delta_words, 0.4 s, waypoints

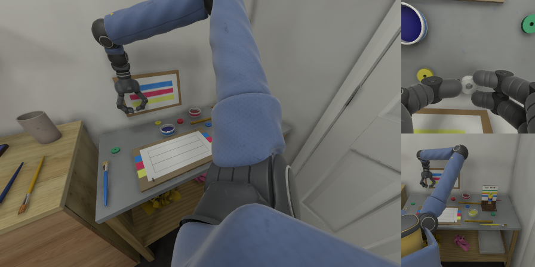R -364 352 666, -2 100 0, -87 -2 -49, 12, tips 0 -19 158, 15 15 160, -15 15 160. Base. Head -63 37. Camera 504, 0 61 79, 100 0 0

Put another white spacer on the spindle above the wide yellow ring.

R right 137 up 51 away 35 tipright 1 close 12t500503499i500496498m500496498 B500500500
